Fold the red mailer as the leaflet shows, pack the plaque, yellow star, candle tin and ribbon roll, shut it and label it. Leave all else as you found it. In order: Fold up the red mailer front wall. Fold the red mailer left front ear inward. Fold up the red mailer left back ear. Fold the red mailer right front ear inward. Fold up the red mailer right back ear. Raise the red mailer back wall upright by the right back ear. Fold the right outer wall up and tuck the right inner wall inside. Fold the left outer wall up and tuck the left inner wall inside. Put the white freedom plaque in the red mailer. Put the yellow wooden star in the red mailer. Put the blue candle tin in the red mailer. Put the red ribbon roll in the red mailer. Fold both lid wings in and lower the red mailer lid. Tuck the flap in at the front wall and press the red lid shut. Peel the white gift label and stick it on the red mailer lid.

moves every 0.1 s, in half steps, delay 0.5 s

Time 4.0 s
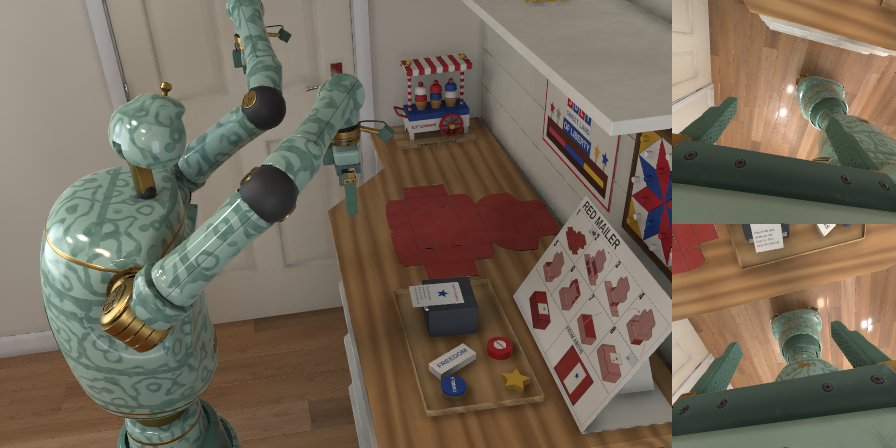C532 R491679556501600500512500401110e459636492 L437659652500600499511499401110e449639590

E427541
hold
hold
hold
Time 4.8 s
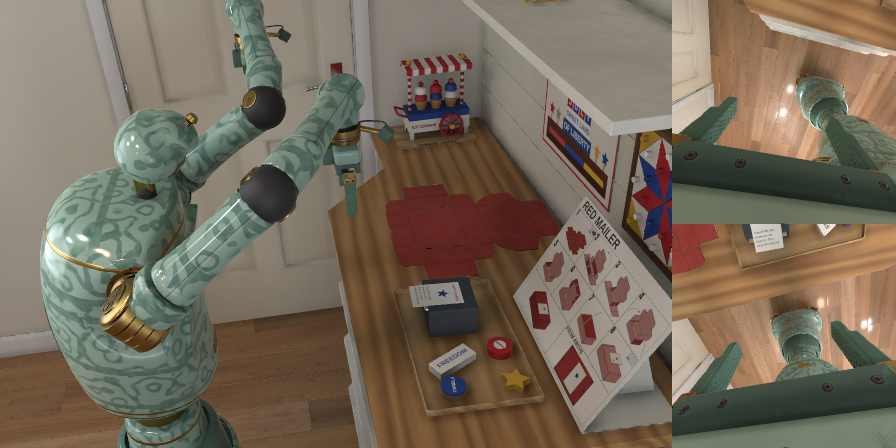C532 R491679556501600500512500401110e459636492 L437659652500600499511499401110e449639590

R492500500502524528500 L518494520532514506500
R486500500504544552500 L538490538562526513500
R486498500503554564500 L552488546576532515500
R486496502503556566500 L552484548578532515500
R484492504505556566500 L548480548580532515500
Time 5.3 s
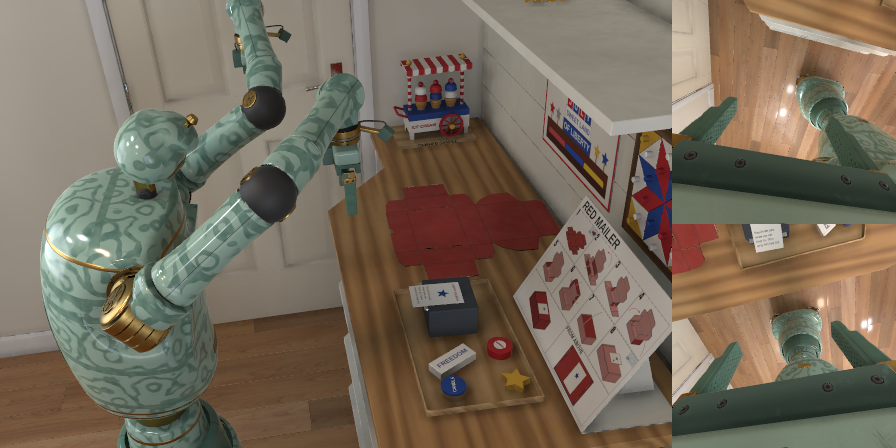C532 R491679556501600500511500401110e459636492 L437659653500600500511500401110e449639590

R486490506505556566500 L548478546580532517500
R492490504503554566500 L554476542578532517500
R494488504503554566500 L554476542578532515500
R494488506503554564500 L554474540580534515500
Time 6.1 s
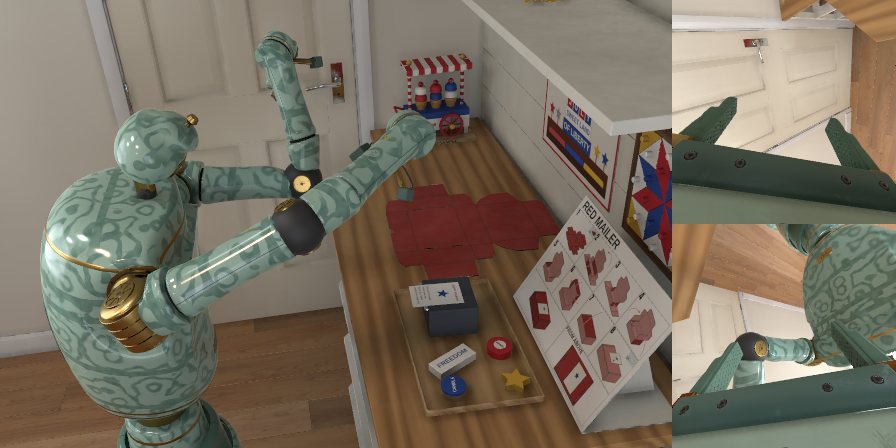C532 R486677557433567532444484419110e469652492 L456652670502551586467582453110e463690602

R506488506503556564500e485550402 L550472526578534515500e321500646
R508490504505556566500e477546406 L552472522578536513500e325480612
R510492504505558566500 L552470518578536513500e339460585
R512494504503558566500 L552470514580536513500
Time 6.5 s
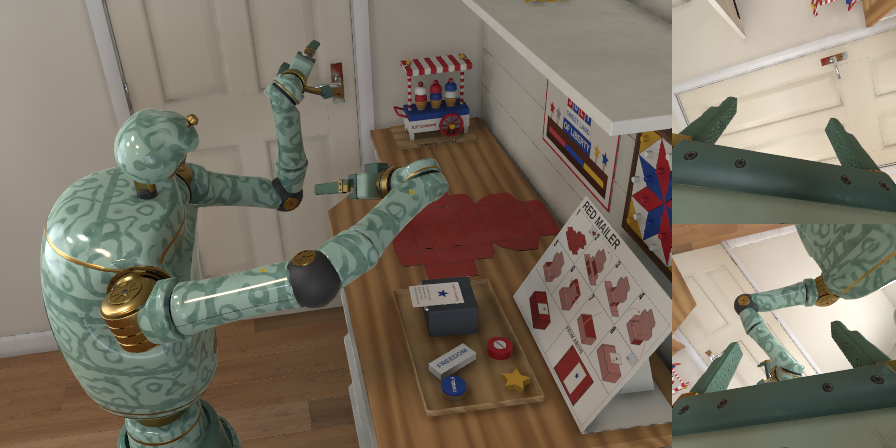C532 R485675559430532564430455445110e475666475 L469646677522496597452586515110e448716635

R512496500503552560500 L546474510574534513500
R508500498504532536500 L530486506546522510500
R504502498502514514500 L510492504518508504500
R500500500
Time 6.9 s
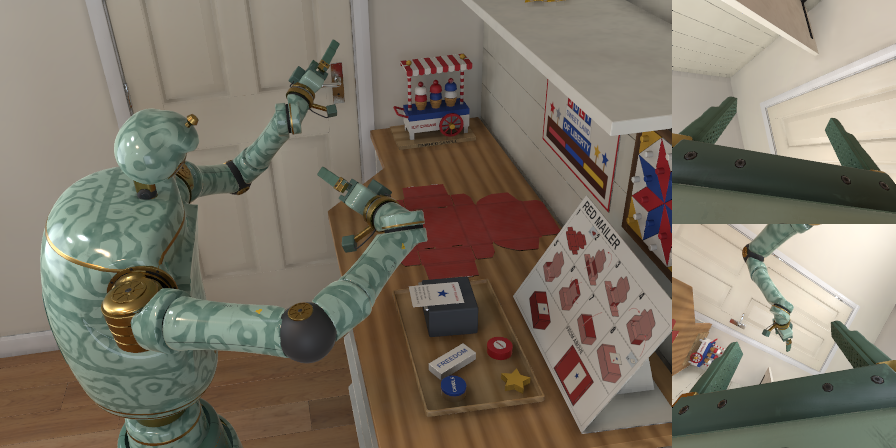C532 R487673560455500589442424470110e472677454 L481641682547449573453556569110e412718666

hold
hold
hold
R498498500 L496496500
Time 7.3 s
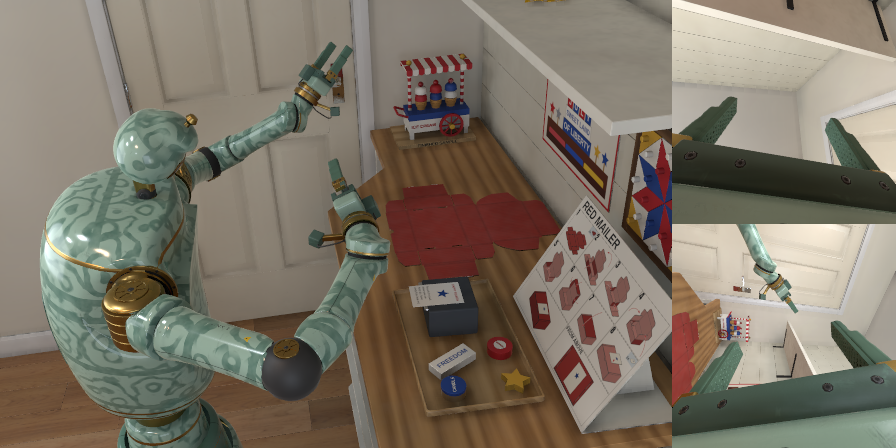C532 R489672561486487598465408483110e466683441 L490639684563431536466517592110e393711674

R498496500 L494494500
L494494502
hold
hold
hold
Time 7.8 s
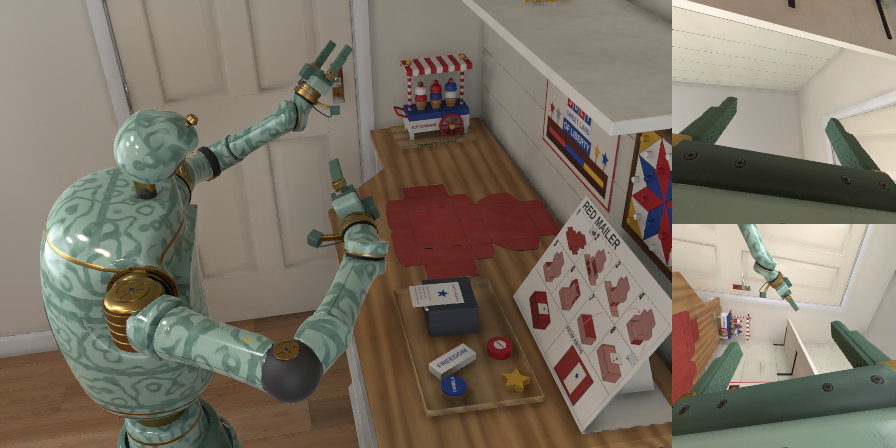C532 R489672561487487598465408483110e466683441 L490638684563431536466517592110e392711674

R500498500500500502500
R510498502500504508500
R528498504498510520500
R546500504498518536500
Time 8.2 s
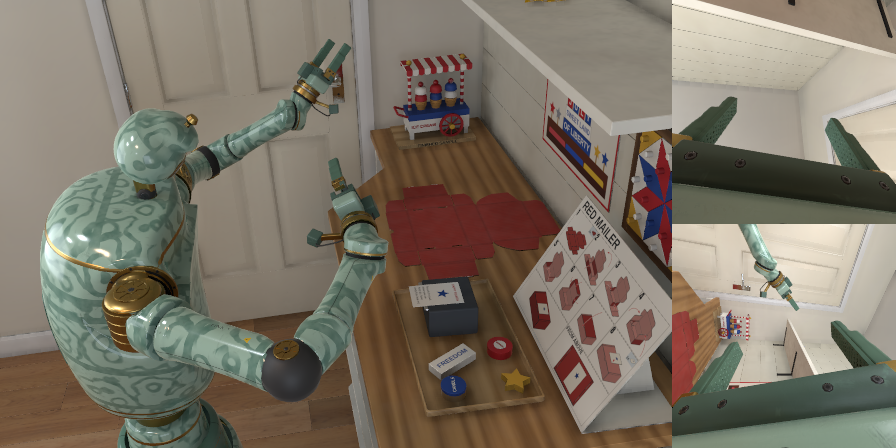C532 R489672561487487598465408483110e466683441 L489637684563431536466517592110e392710674

R566506503498524552500
R582516499497530566500
R598528493497538580500
R606544485497544592500
R606562473497550600500
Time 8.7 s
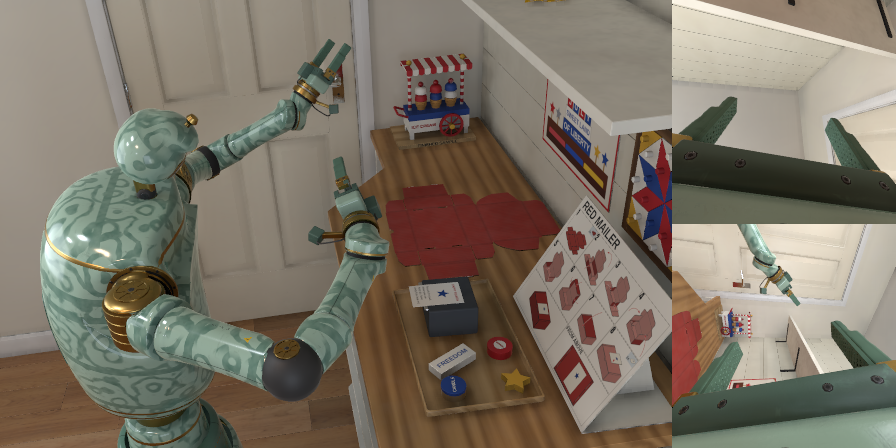C532 R492672561491487599471405485110e466683441 L489637684562431536466517592110e392710674

R602584459499556606500
R590602445501562610500
R571616433501568612500
R545624422499572610500
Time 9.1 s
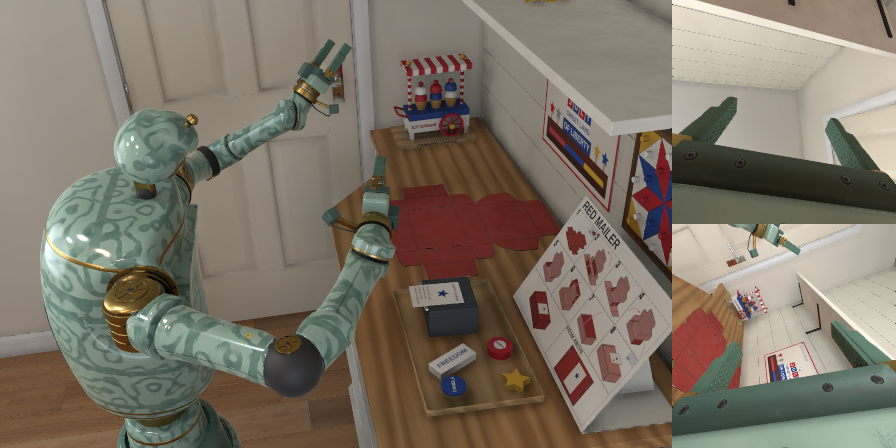C532 R509675561519491598515402488110e467682442 L489637684562431536466517592110e392710674

R517622414495572604500
R491614412493572596500
R471600414491570586500
R457582418487564576500e502486508
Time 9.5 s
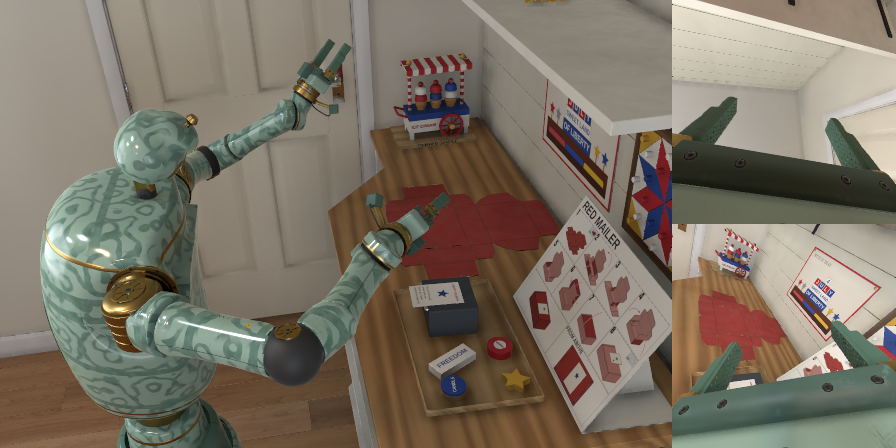C532 R531692553553520583572437470110e467677444 L489637684562431536466517592110e392710674

R449564426485558566500e502492506
R447548436485550556500e504490510
R450534448486542544500e502488508
R458522460486532534500e502490508
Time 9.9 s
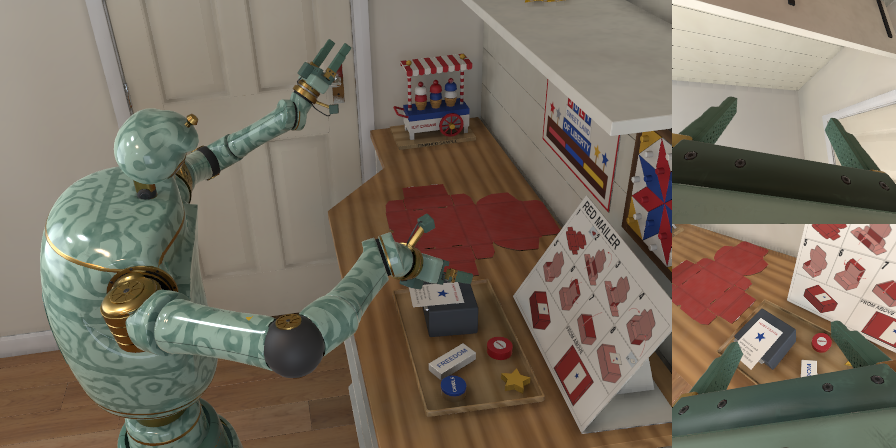C532 R535718535556565551570495429110e468674445 L489637684562431536466517592110e392710674

R468514472490522524500e502494506
R482506484494512514500
hold
hold
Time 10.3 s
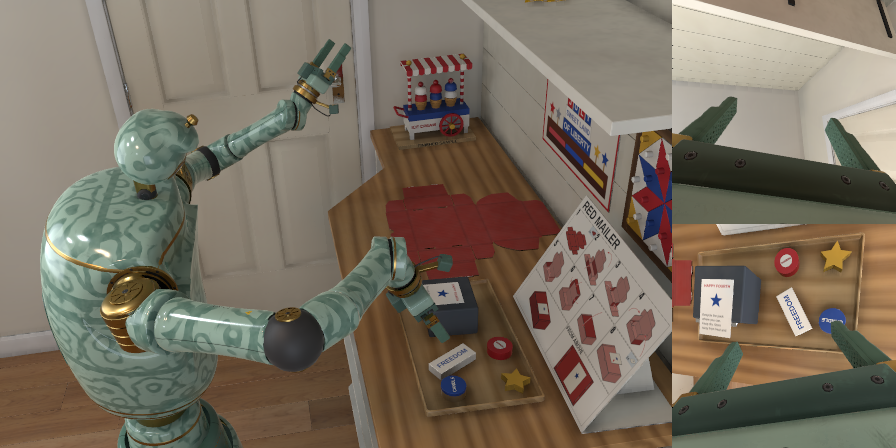C532 R526732519534591523531512406110e468672446 L489637684563431536466517592110e392710674

hold
hold
R498500498
hold
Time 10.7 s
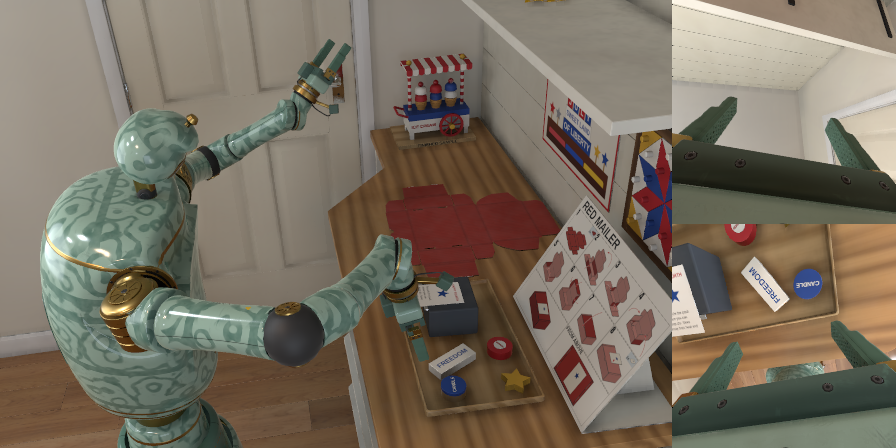C532 R519735512520597511511509401110e468671447 L489637684562431536466517592110e392710674

R500500498
hold
hold
hold
L500500498502500500500
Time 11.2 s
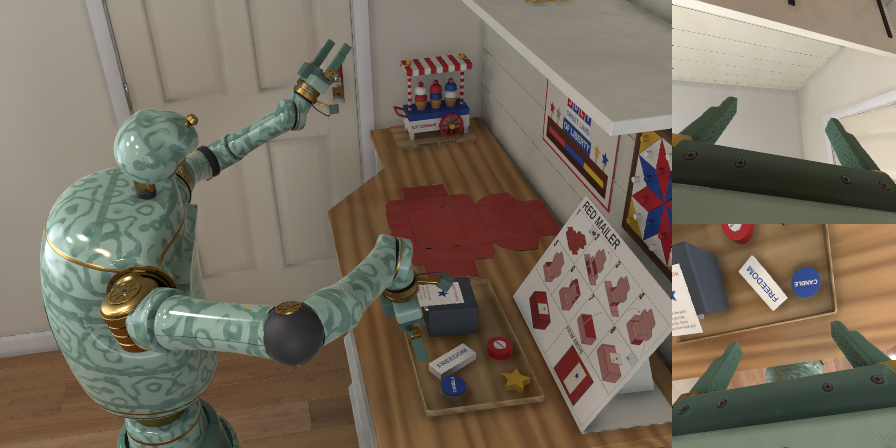C532 R519735512520597511511509401110e468670447 L489637684562431536466517592110e392710674

L508504490506500504500
L522510476510502508500e510504498
L536518458518504514500e518512494
L553528438526506518500e526518490
L565536415536510520500e534518486
L575542387546514522500e542518484
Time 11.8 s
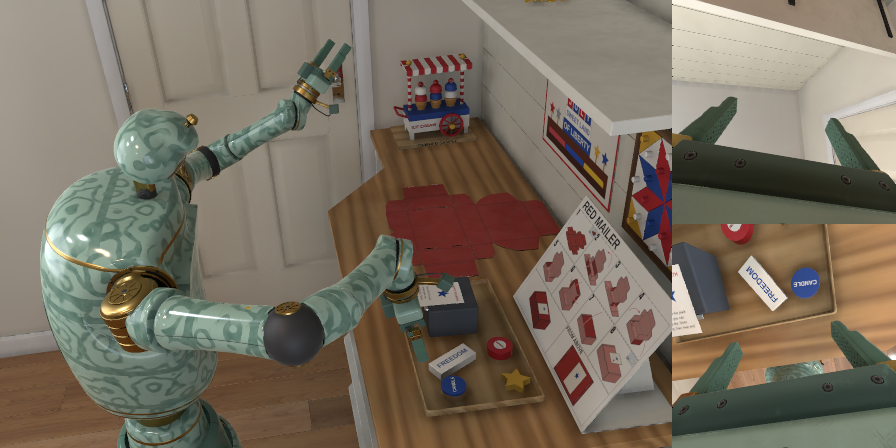C532 R519736512520597511511509401110e468671447 L489637684562431536466517592110e392710674

L581548357558518525500e552516480
L580554325568522521500e560512479
L570560293578530515500e570506475
L552566266588536507500e576500469
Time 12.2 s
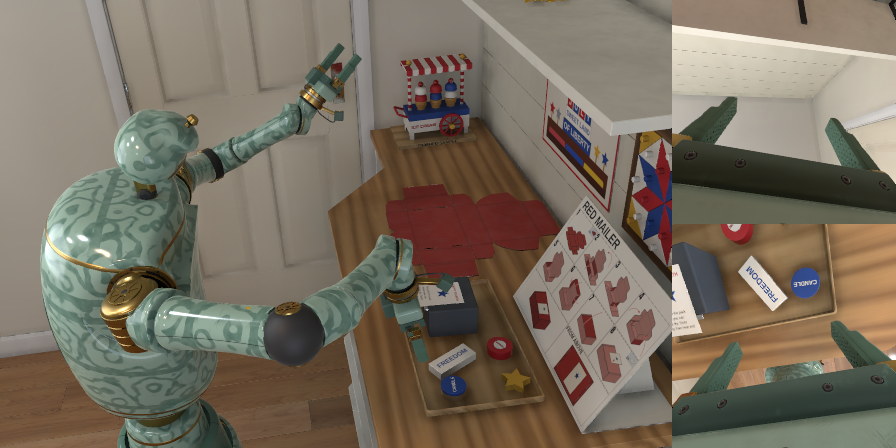C532 R519736512520597511511509401110e468671447 L497641676570433526467502594110e396712673

L528574244598542499500e584490465
L498584236604548487500e586478461
L466596238610556475500e588466457
L438612259612562465500e586454453
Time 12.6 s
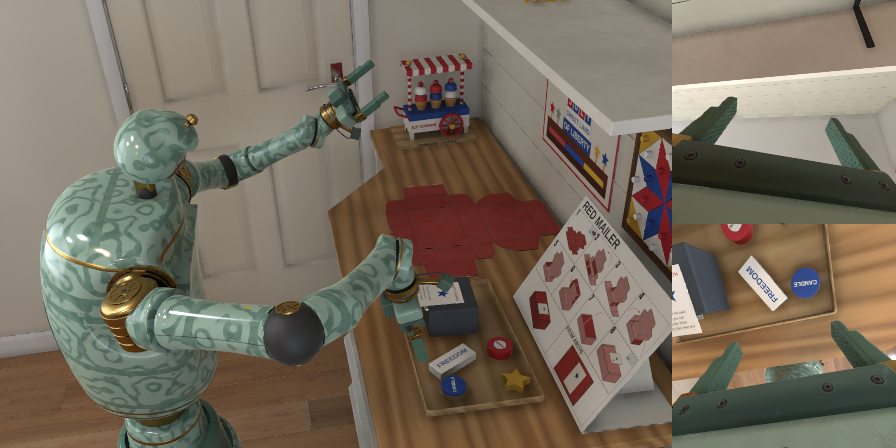C532 R519736512520597511511509401110e468671447 L514652646581442491480459589110e407716669

R498500500 L418630293612568457500e582444451
L405640339610572451500e576434451
L405648389610576447500e570424449
L415648443606578447500e560418449
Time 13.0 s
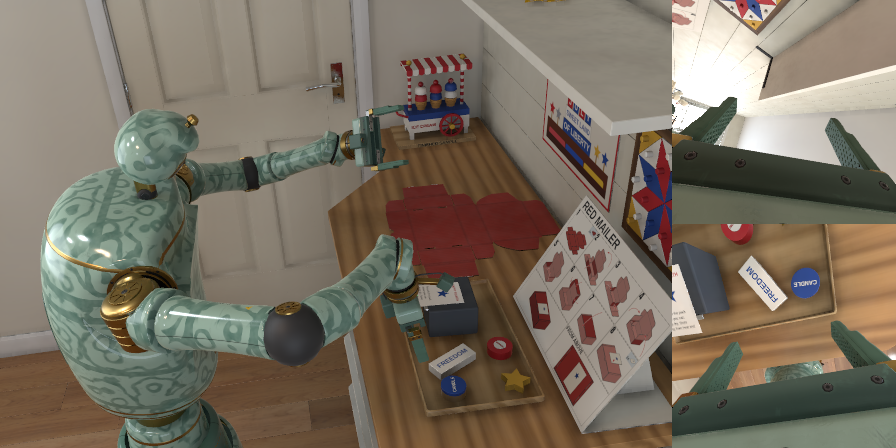C532 R519736512520597511511509401110e468671447 L521668595570467437499411545110e424714661

L430636491598578451500e548416450
L450618532592576457500e540418450
L471594560586570465500e530422454
L487568576578562473500e522428458
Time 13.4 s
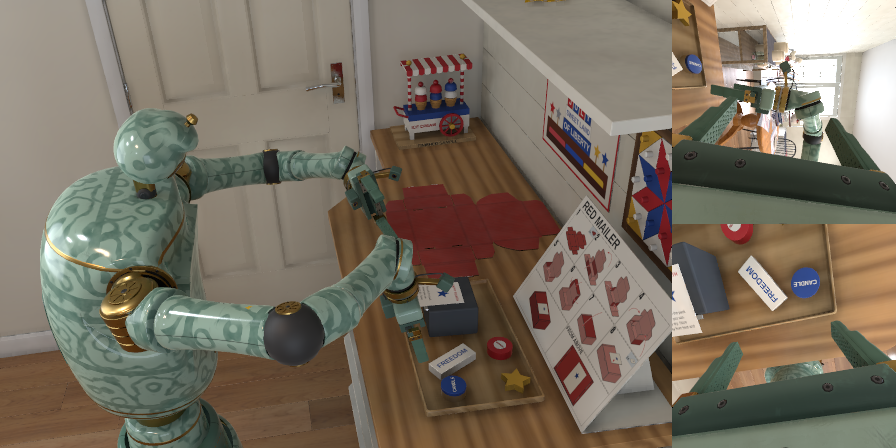C532 R519736512520597511511509401110e468671447 L506694550528520406472408472110e442704651

L499544580568552479500e514436464
L505526576558544485500e508446470
L509512566548534488500e506454472
L510504550534522494500e504466478
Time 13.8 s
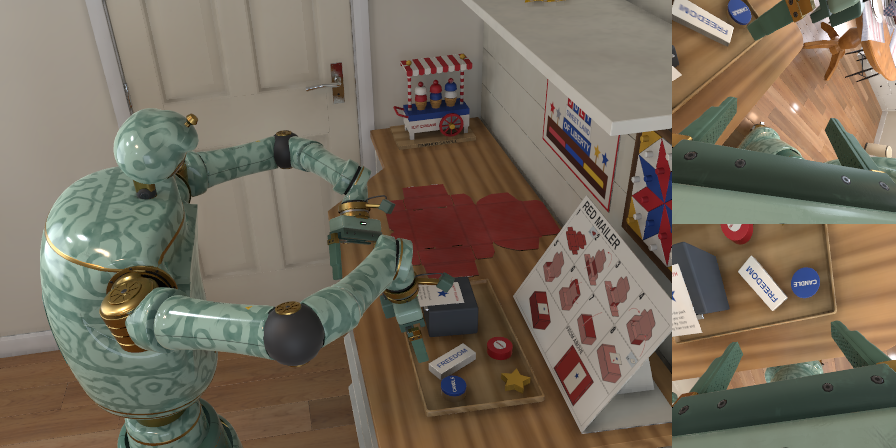C532 R519736512520597511511509401110e468671447 L491723546499577436421460453110e452687641

L506500530520512496500e502482488
L502498512508506498500
hold
hold
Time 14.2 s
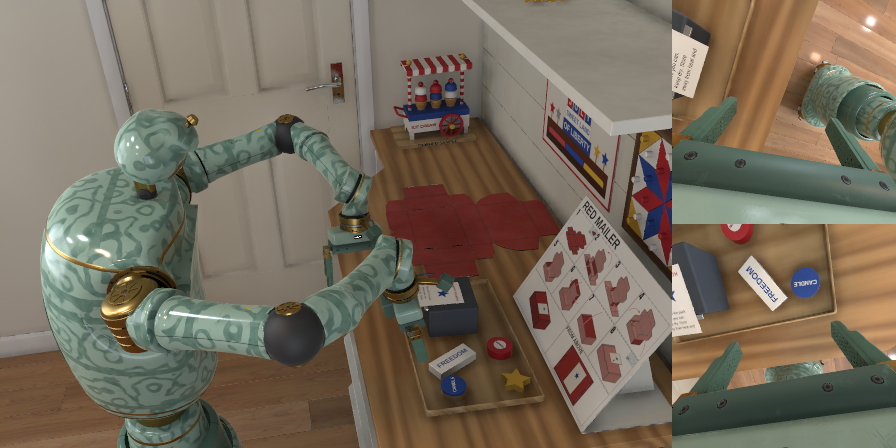C532 R519736512520597511511509401110e468671447 L491735562498598483403494478110e455674634

hold
hold
hold
L500502498
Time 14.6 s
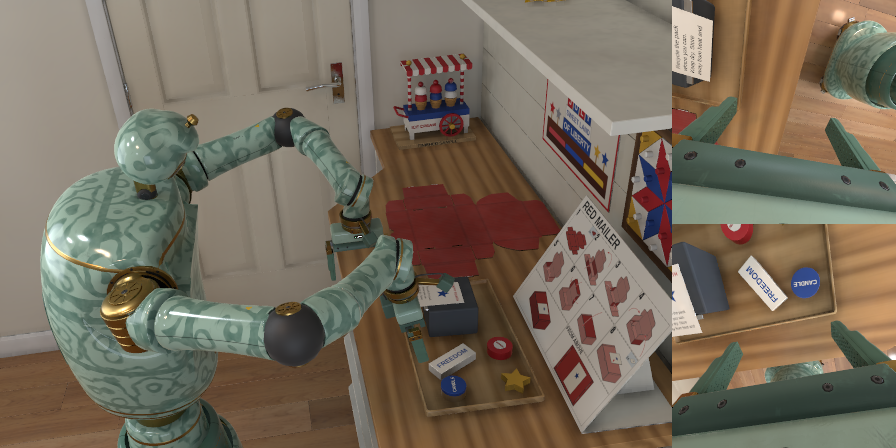C532 R519736512520597511511509401110e468671447 L492735570500600500401500489110e456669631

hold
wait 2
B501502500
B503508500
B505516499
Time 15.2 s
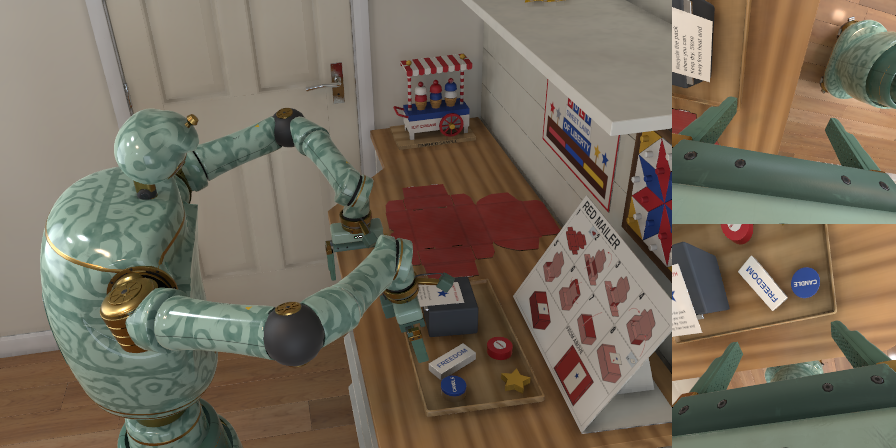C532 R519736512520597511511509401110e468671447 L492735569500600500401500489110e456670631

B508524499
B511531498
B513538498
B515544498
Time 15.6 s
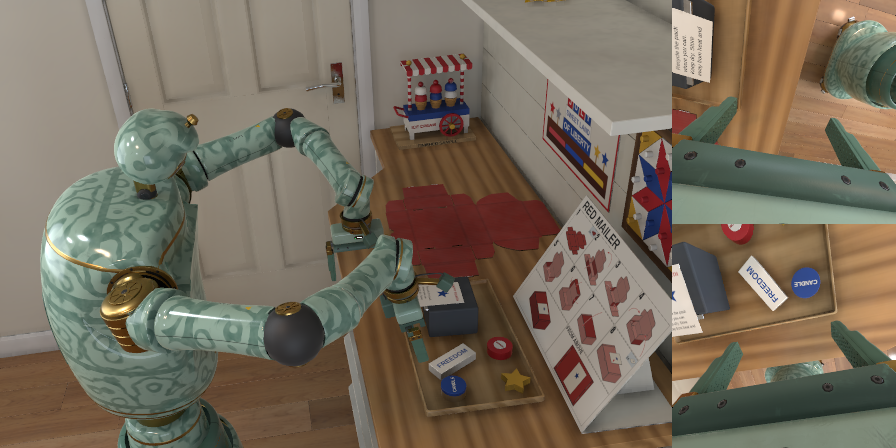C532 R519736512520597511511509401110e468671447 L493736570500600500401500489110e456670631

B517550498
B519555497
B521560497
B522563497
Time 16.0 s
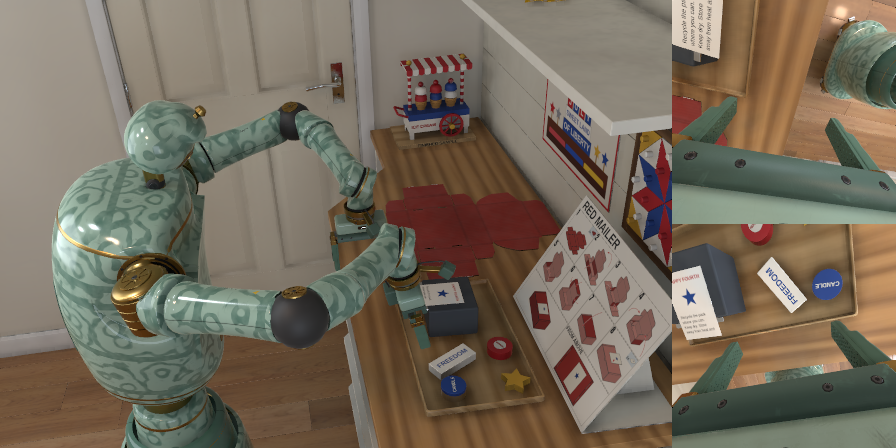C532 R522736523520597511511509401110e470671456 L495736581500600500401500490110e459670641

B522565497
B522567496
B523567496
B523567497
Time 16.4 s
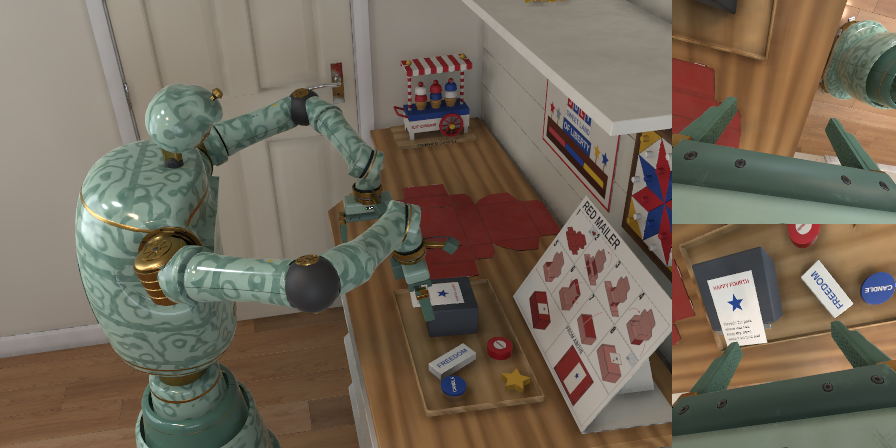C532 R527736545520597511510509401110e474671477 L501736603500600500400500490110e464670662

B522565497
B522563497
B521559497
B519555497
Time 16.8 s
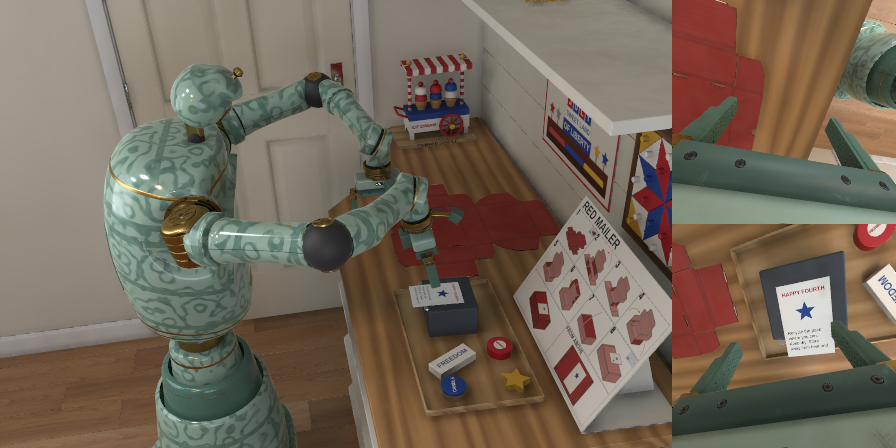C532 R533736573520597510509509401110e480671505 L508736631500600500400500491110e472670689

B517550498
B515545498
B513538498
B511532498
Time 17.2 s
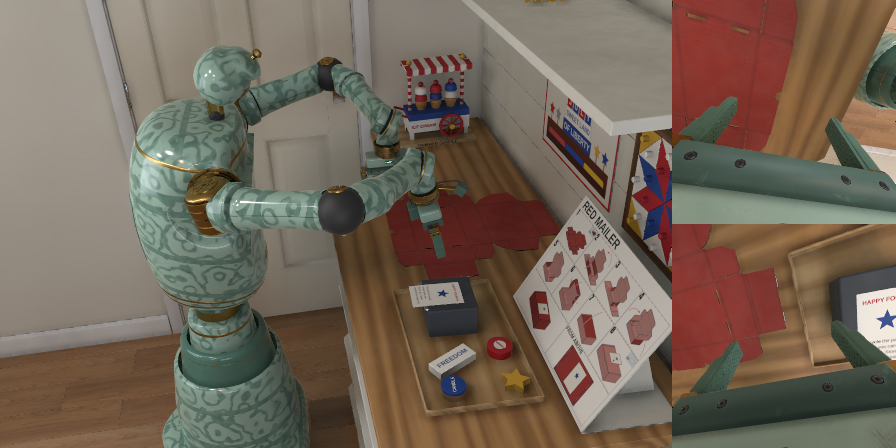C532 R540736600520597510508509401110e486671533 L515736658500600500400500492110e480670717

B508524499
B505516499
B503508500
hold
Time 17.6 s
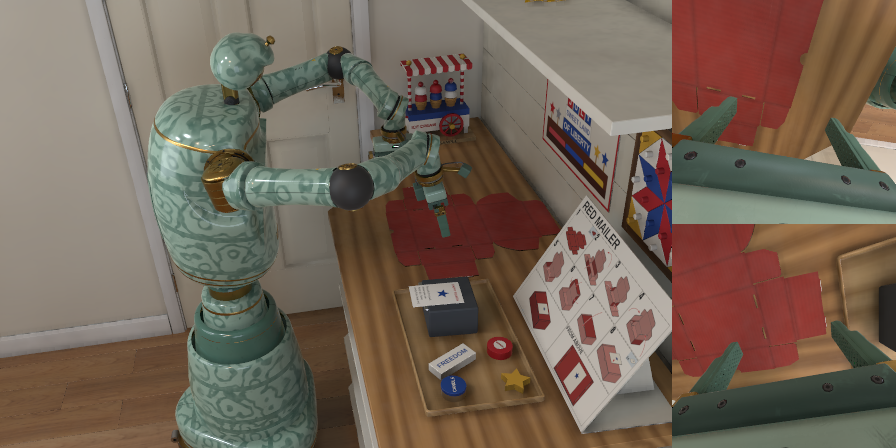C532 R545736620520597510507509401110e491671555 L521736679500600499400500493110e486670739

hold
hold
hold
R504504506500498500470
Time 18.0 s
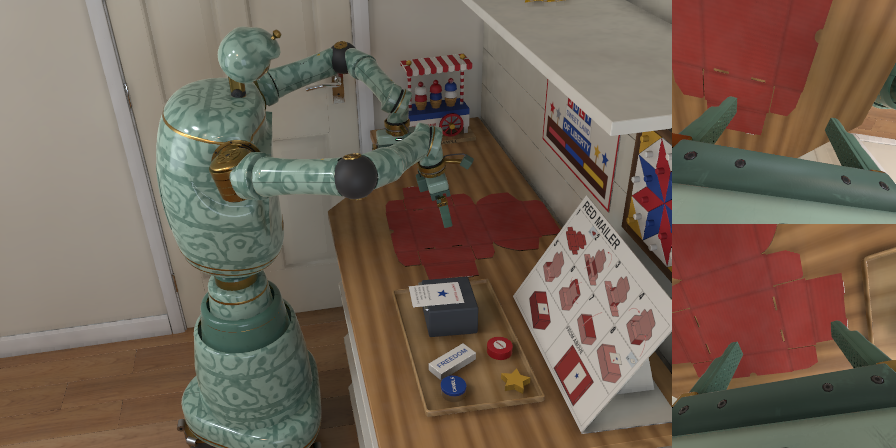C532 R548736629520597510507509401110e494671566 L524736688500600499400500493110e489670750

R533528525498484498500
R564552550494470496500
R578566564492464496500
R578570566492464494500 L498506496500500500460
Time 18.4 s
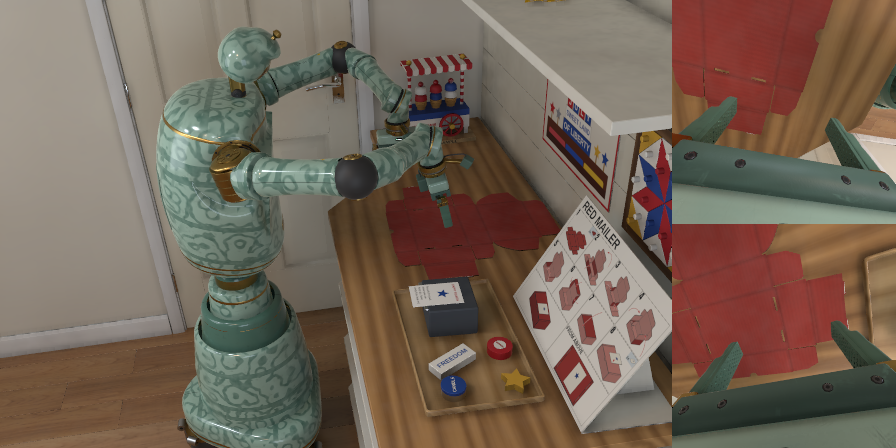C532 R548736629520597510507509401110e494671566 L524736688500600500400500493110e490670751

R576570562494464494500 L489536468500500496460
R572570556494466494500 L480572439500500492460
R551572540496476494500 L476592425502500490475
R527568523498488494500 L476596427502500490500
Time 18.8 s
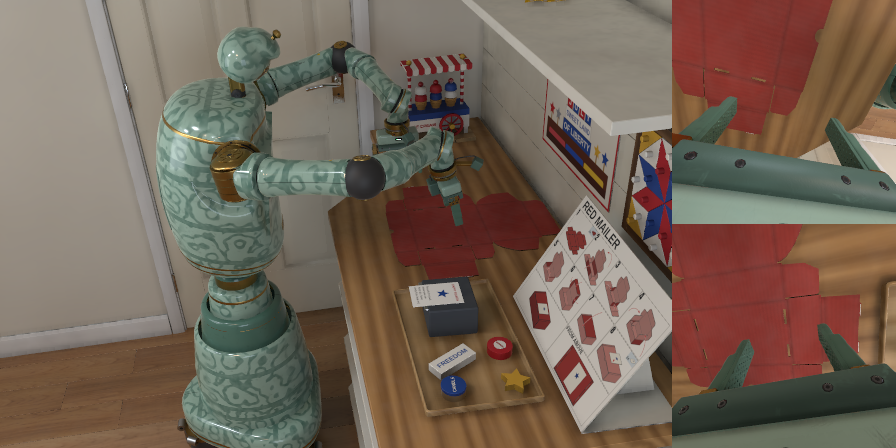C532 R557743636519598510521506402080e498676574 L524736688500600500400500493110e490670751

R510548508500496496500 L480588445
R502530502 L489576470500500496500
R500522502 L496556490
R498518502 L498534498
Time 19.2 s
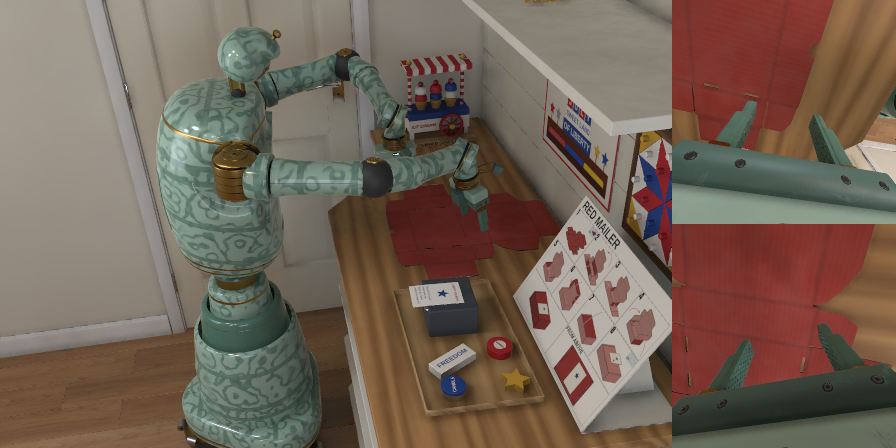C532 R572758649518598510545501411080e504690598 L521746679503600500400503493053e492674746

R496524500 L500524500
R494528500 L502522500
L502520502
R494528502
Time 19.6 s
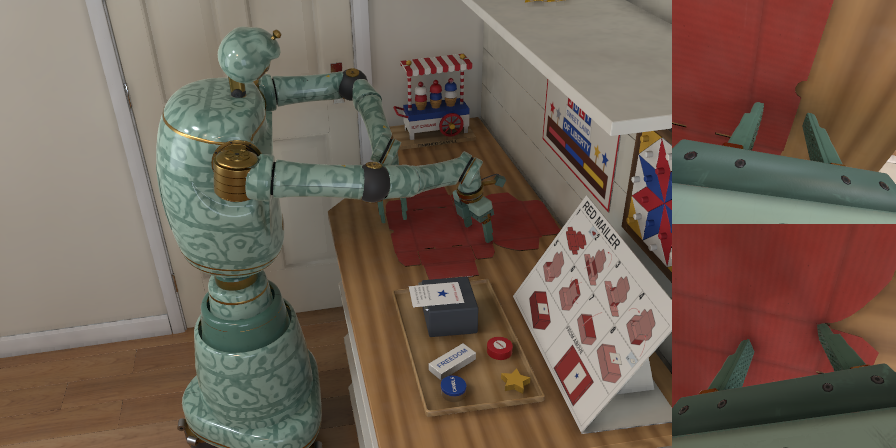C532 R574767650520597511548500412080e503698608 L518764669507600501401507493050e495685735

L504520502
hold
L504518502
R492528500 L514510504
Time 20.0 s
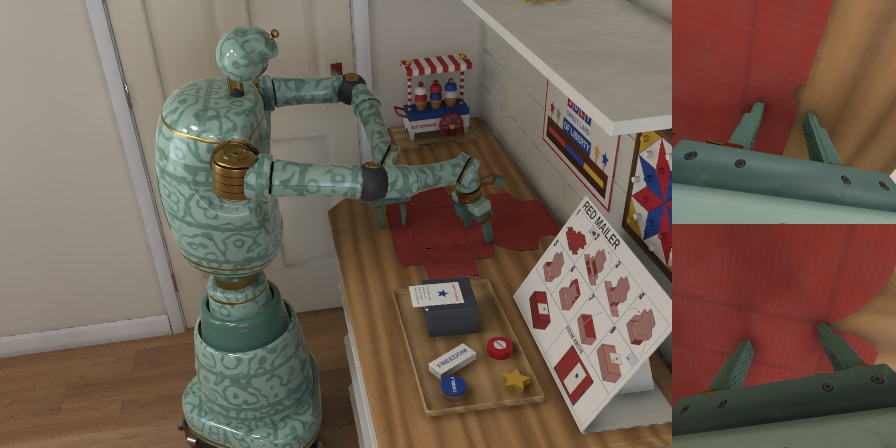C532 R574767650522597510548498412080e503698608 L517767669507600500400507493050e495689734

R490528500 L524502505500502496500
L532500505
R488528500 L530500505
L520500501
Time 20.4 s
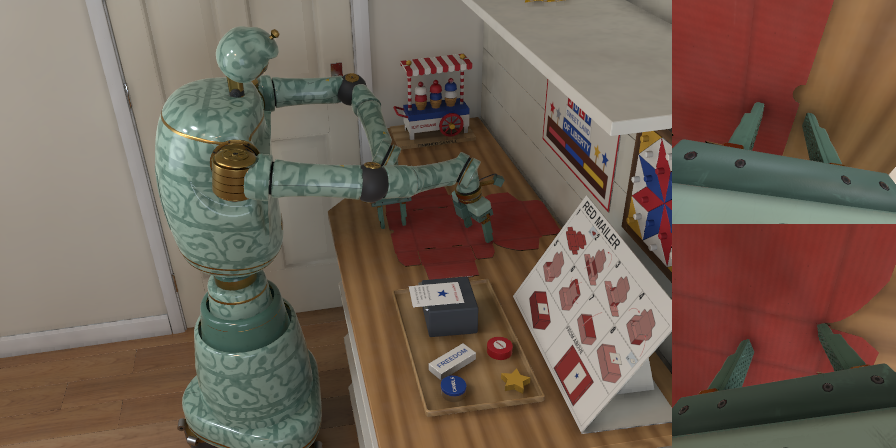C532 R574767650522597510548498412080e503698608 L517767669506600500400506493050e495689734

hold
hold
L516496501
L516492501500498494506
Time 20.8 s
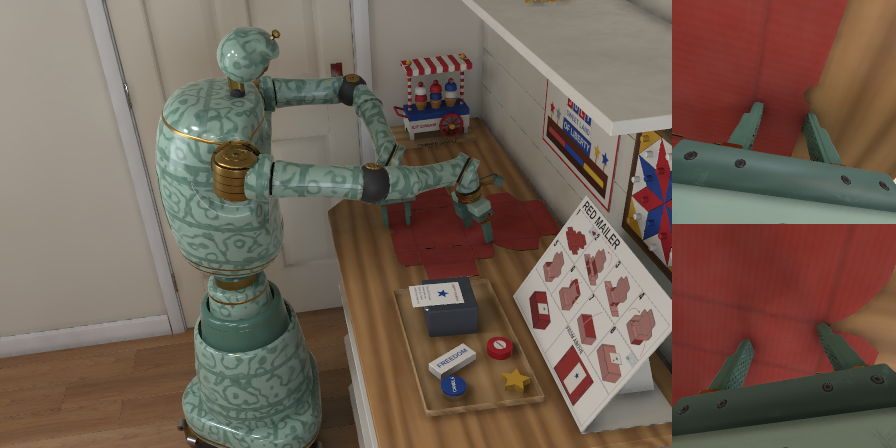C532 R574767650522597510548498412080e503698606 L521767670506600500400506494053e495689734

L518486501500498496500
L518484501500498498500
L522482501500498502500
L524480501500498506500
L528478501500498510500
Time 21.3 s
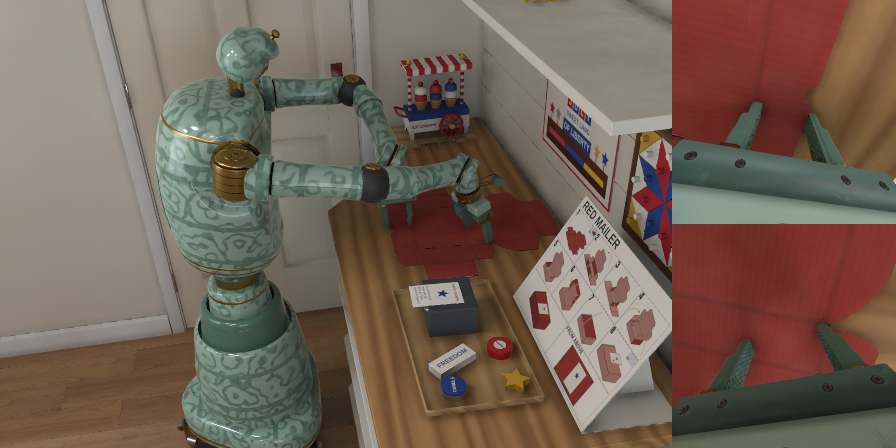C532 R574767650523597511548498412080e503698606 L521767670506600500400506494054e495690734

L530480499498498512500
L532484499496498514500
L534486499496496514500
L536488499498494512490
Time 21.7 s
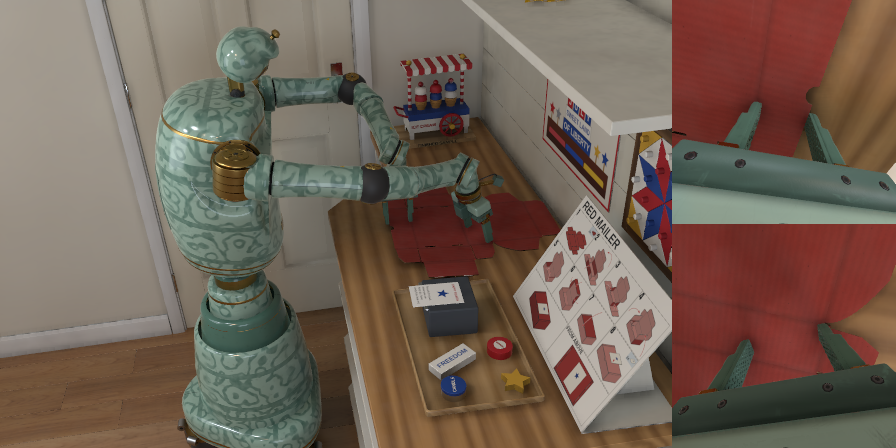C532 R574767650523597511548498412080e503698606 L522764670501600500400501495055e495688734

L534492499498496510494
L524498497498496504500
hold
L504498500
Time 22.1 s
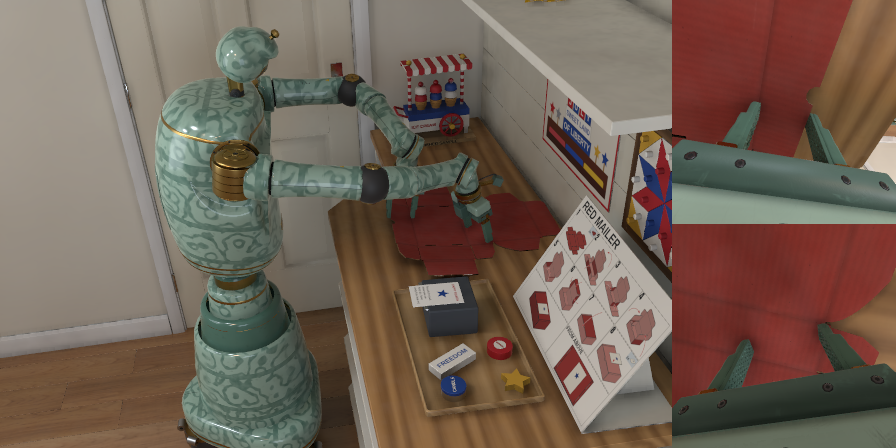C532 R574767650523597511548498412080e503698606 L523760671486599500401486496057e495688731

hold
hold
hold
hold
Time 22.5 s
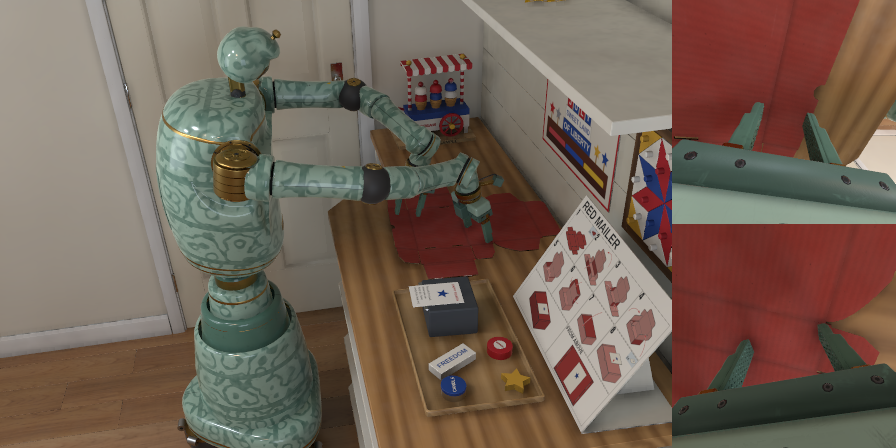C532 R574767650522597510548498412080e503698606 L528759670479598499402479494050e496690726

hold
L504502500
hold
L502502500
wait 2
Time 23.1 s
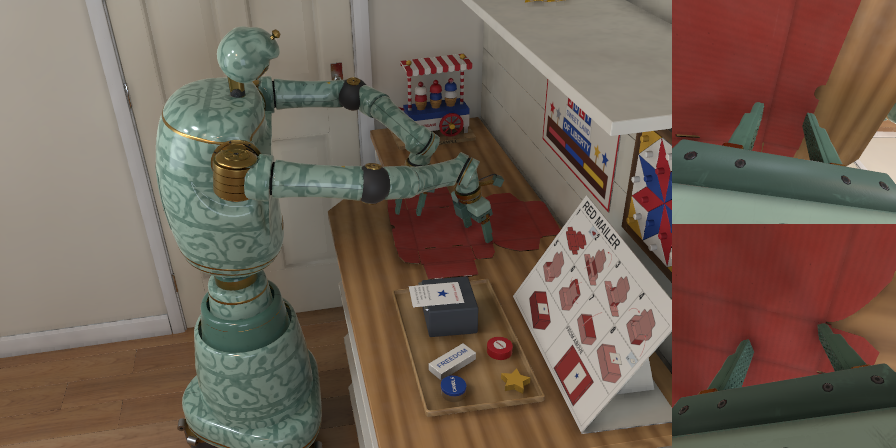C532 R574767650522597510548498412080e503698606 L528759670480598499402480494050e496689726

L476496501501502480500
L450490500503502460500
L446496500501502458500
L470526499501502472500
L492548498502500488500e500516500
L500544500500500496500e502520492
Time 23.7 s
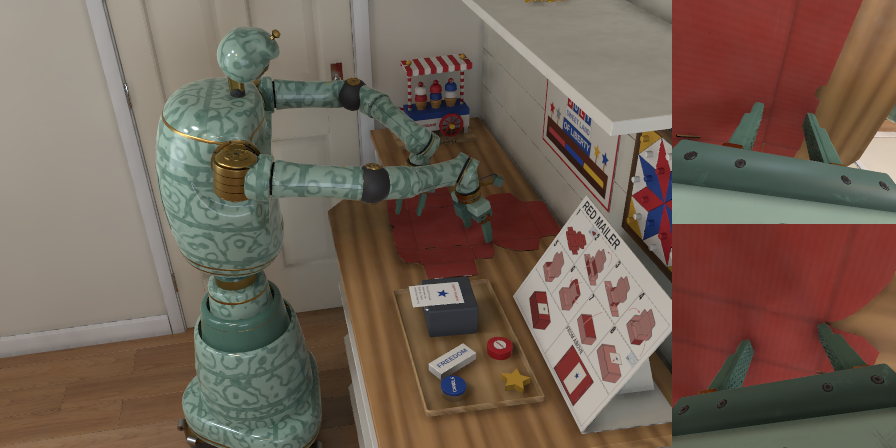C532 R574767650522597510548498412080e503698606 L528759670480598499402480494050e496689726

L502530502
L500524500
L502520500
L502514500
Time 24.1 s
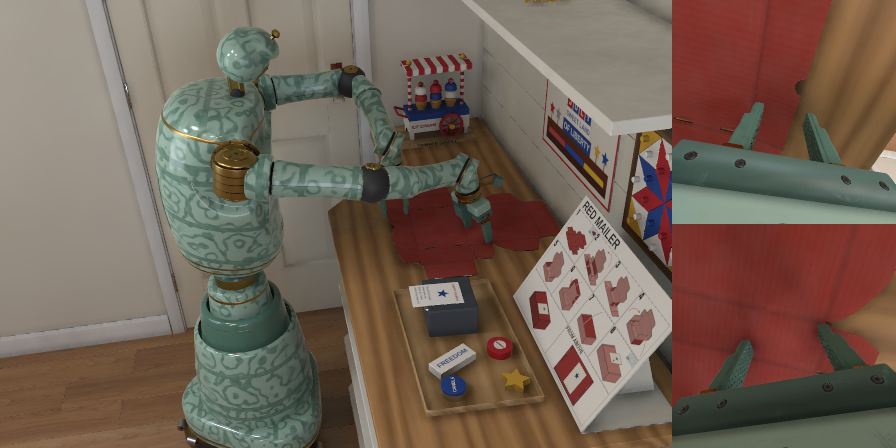C532 R574767650522597510548498412080e503698606 L519760671506600500400506495050e495684736

hold
hold
L512508500
L524504501
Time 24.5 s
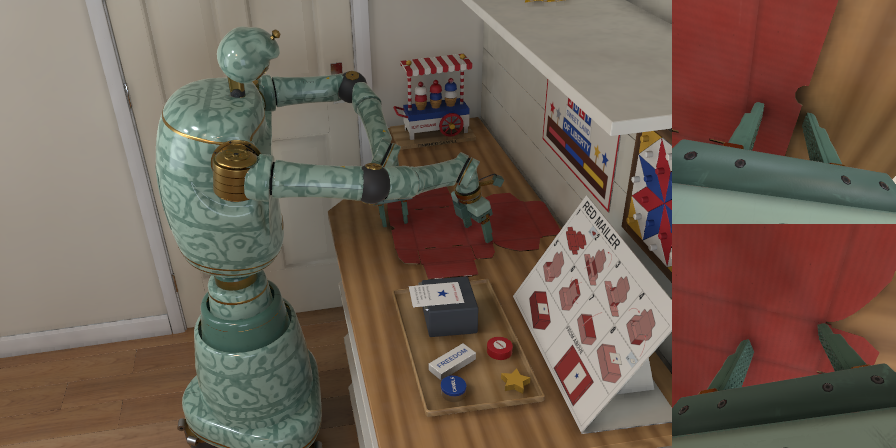C532 R574767650522597510548498412080e503698606 L519767671509600500400509495050e495688735

R488528500 L532502501
L528502501
L520502501500500498500
hold
